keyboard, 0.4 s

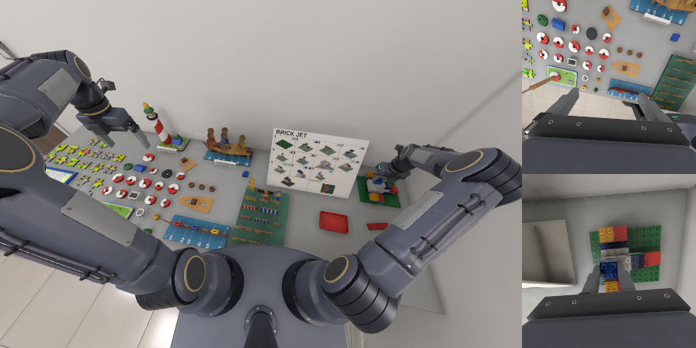R 562 698 447, 4 98 18, 98 0 -19, 31. L -428 408 396, 0 100 0, 100 0 -6, 110. Base. Camera 805, 0 83 56, 100 0 0

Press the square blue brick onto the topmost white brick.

R> a1 f4 x30
